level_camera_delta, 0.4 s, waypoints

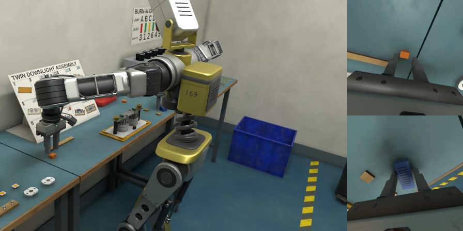R 19 695 1777, 0 100 0, 81 0 58, 42. L -393 671 1133, 0 100 0, -38 0 -93, 34. Base. Camera 713, 5 38 92, 99 -13 0

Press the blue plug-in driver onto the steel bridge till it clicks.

R500500500500500500458 L500500500 B500500500
